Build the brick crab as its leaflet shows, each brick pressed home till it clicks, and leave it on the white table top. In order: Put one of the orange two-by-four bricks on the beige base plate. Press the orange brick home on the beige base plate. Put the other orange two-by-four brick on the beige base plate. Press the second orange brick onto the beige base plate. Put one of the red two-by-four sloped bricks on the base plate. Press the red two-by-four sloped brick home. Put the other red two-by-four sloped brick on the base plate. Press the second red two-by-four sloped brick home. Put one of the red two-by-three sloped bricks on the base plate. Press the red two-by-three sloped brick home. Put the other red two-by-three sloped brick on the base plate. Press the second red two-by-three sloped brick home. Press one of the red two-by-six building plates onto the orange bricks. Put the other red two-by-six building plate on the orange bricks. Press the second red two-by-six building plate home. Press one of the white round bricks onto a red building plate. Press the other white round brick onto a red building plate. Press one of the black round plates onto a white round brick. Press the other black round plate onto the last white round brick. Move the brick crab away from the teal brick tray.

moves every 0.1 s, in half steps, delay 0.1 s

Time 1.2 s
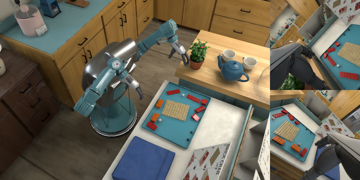C552 R484767457500600500580500440096t515488623i521606624m504606625e418750423 L554756508500600500420500560096t515512623i521394624m504394625e548748583

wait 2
R500496500 L500502500
R498492501e508500497 Le500498503
R498490501e512500496 Le501494504
R500488500e510496498 Le499492506
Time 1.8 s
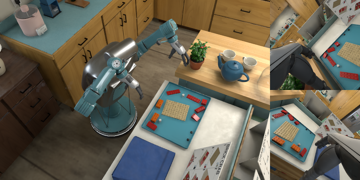C552 R484766457500600500580500440096t515488623i521606624m504606625e420749422 L554756508500600500420500560096t515512623i521394624m504394625e548747583

R500486500e507492500 Le499490506
R500482500e506488501 L502502499e500490507
R498478501e504484502 Le500488507
R498476501e502482503 Le500486510
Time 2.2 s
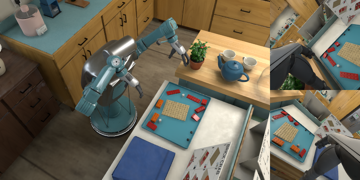C552 R483762457500600500580500440096t515488623i521606624m504606625e421747423 L554756508500600500420500560096t515512623i521394624m504394625e548745585

R500474500e501480504 Le498484511
R500470500e501478504 Le498484511
R500468500499500498500e499474506 Le498482511
R500466500e499472506 Le496480512
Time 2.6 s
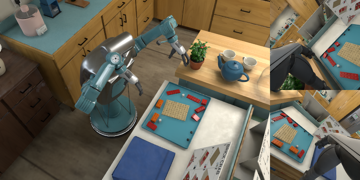C552 R483755457500600500580500440096t515488623i521606624m504606625e421742424 L554756508500600500420500560096t515512623i521394624m504394625e547741587

R498464501e497470507 L500502500e498478514
R500462500e497468507 Le498478514
R500460500e496464508 Le496476512
R500460500e496464508 Le496474512
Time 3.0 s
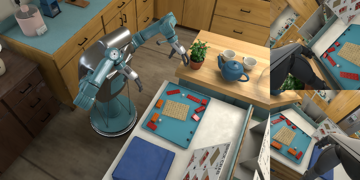C552 R483747457501600500580499440096t515488623i521606624m504606625e420735425 L554756508500600500420500560096t515512623i521394624m504394625e547736590

R500458500e496462508 Le495474513
R500456500e495462511 Le495472513
R500456500e495462511 Le495474511
R500454500e497462510 Le497476510
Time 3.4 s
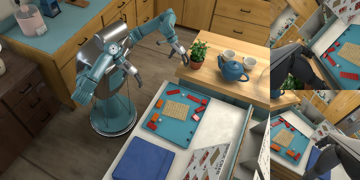C552 R483738457501600500580499440096t515488623i521606624m504606625e419727427 L554756508500600500420500560096t515512623i521394624m504394625e545730592

R500452500e495460511 Le495474511
R500452500e496460512 Le494474509
R500460500e497466510 Le496478508
R502464499e497466507 Le497478507
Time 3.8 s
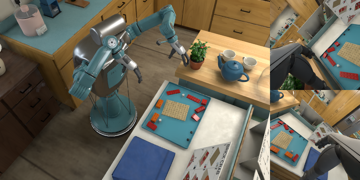C552 R483728457500600500580500440096t515488623i521606624m504606625e419719429 L554756508500600500420500560096t515512623i521394624m504394625e544725594

R500460500e496462508 Le496476508
R498456501e494460509 Le496472508
R500456500e494460509 Le495472506
R502460499e494460509 Le495474506
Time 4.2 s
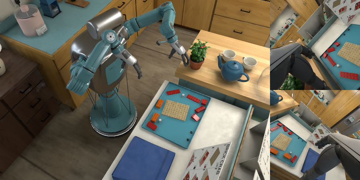C552 R483719457501600500580499440096t515488623i521606624m504606625e417711431 L554756508500600500420500560096t515512623i521394624m504394625e543720596

R502462499e496462508 L500500500e496476505
R500460500e496460508 Le496474505
R500456500e496458508 Le493470505
R500458500e496458508 Le495470503
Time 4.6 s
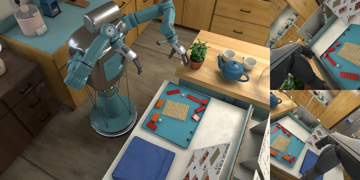C552 R483710457500600500580499440096t515488623i521606624m504606625e416702433 L554756508500600500420500560096t515512623i521394624m504394625e542714596

R502460499e495460506 L500500500e495472503
R502462499e495460506 Le495472503
R500464500e495460506 Le494472502
R500466500e495464506 Le496474501
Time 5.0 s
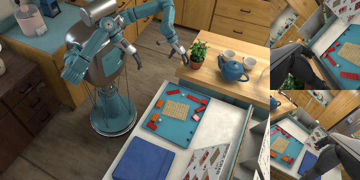C552 R483702457501600500580499440096t515488623i521606624m504606625e415694434 L554756508500600500420500560096t515512623i521394624m504394625e541708597

R500468500e496468505 Le496478501
R502470499e499472506 L500498500e497482500
R502472499e499474506 Le497484500
R500474500e500476503 Le497486500
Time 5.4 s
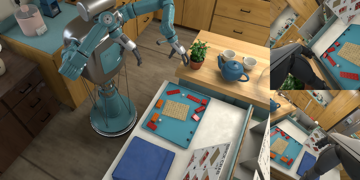C552 R484696457501600500580499440096t515488623i521606624m504606625e415688435 L554756509500600500420500560096t515512623i521394624m504394625e541704597

R500476500e500478503 Le497486500
R500480500e500480503 Le497486500
R500486500501500502500e500486503
R500486500e501486502 Le498492501
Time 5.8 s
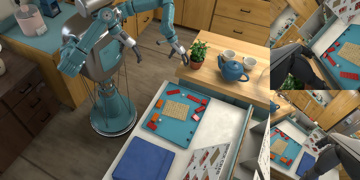C552 R484691457500600500580500440096t515488623i521606624m504606625e415684436 L554756508500600500420500560096t515512623i521394624m504394625e540701597

R500488500 L500498500
R500490500
hold
hold
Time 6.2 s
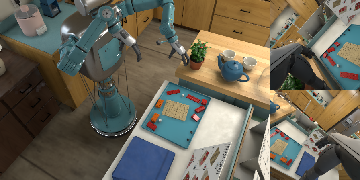C552 R484690457500600500580500440096t515488623i521606624m504606625e415682436 L554756508500600500420500560096t515512623i521394624m504394625e540701597

hold
hold
B501499498
L500500500 B504497491
B510494480
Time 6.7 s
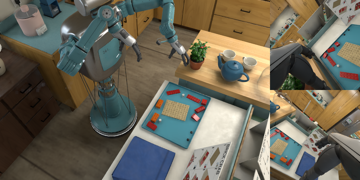C552 R483690456500600500580500439096t515488623i521606624m504606625e414682435 L554756508500600500420500561096t515512623i521394624m504394625e541700595

B516491468
B521487457
B525483447
B528480439
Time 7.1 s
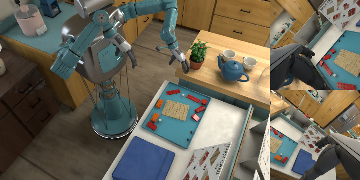C552 R475690442500600500573500431096t515488623i521606624m504606625e402682427 L551756485500600500427500569096t515512623i521394624m504394625e548700569

B531478433
B534477428
B535476425
B535475424
